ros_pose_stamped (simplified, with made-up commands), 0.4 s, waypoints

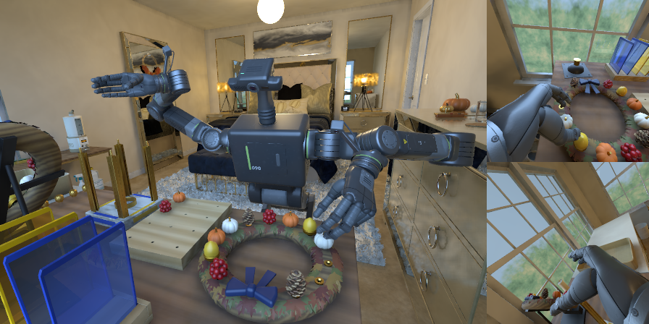R 430 -381 397, 98 2 -18, 5 -99 15, 96, tips 15 -12 123, 21 106 124, 4 106 125, -13 107 122, -28 104 102. L 514 227 93, 18 -62 -77, -96 -27 0, 55, tips 16 -11 124, 24 -81 126, 6 -82 125, -10 -41 60, -21 -40 54. Base. Camera 992 247 357, -89 -36 -27, -36 93 -4
right_pose: {position: {x: 0.4304, y: -0.3811, z: 0.3971}, orientation: {x: 0.766, y: 0.070, z: 0.638, w: 0.043}}
right_gripper: {position: 0.0960}
right_thumb: {thumb_x: 0.0149, thumb_y: -0.0120, thumb_z: 0.1231}
right_index: {index_x: 0.0211, index_y: 0.1056, index_z: 0.1242}
right_middle: {middle_x: 0.0039, middle_y: 0.1063, middle_z: 0.1253}
right_ring: {ring_x: -0.0125, ring_y: 0.1067, ring_z: 0.1216}
right_little: {little_x: -0.0282, little_y: 0.1044, little_z: 0.1022}
left_pose: {position: {x: 0.5143, y: 0.2270, z: 0.0930}, orientation: {x: 0.750, y: -0.567, z: 0.273, w: 0.204}}
left_gripper: {position: 0.0549}
left_thumb: {thumb_x: 0.0155, thumb_y: -0.0114, thumb_z: 0.1241}
left_index: {index_x: 0.0235, index_y: -0.0809, index_z: 0.1255}
left_middle: {middle_x: 0.0057, middle_y: -0.0818, middle_z: 0.1251}
left_ring: {ring_x: -0.0096, ring_y: -0.0413, ring_z: 0.0602}
left_little: {little_x: -0.0213, little_y: -0.0401, little_z: 0.0543}
base: {forward: 0.0000, left: 0.0000, turn_left: 0.000}

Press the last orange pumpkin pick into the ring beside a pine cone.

right_pose: {position: {x: 0.4306, y: -0.3818, z: 0.3966}, orientation: {x: 0.766, y: 0.070, z: 0.638, w: 0.043}}
left_pose: {position: {x: 0.4738, y: 0.0699, z: 0.1141}, orientation: {x: 0.716, y: -0.608, z: 0.262, w: 0.222}}
left_gripper: {position: 0.0609}
left_thumb: {thumb_x: 0.0146, thumb_y: -0.0089, thumb_z: 0.1241}
left_index: {index_x: 0.0235, index_y: -0.0841, index_z: 0.1257}
left_middle: {middle_x: 0.0067, middle_y: -0.0838, middle_z: 0.1250}
left_ring: {ring_x: -0.0096, ring_y: -0.0398, ring_z: 0.0660}
left_little: {little_x: -0.0207, little_y: -0.0386, little_z: 0.0592}
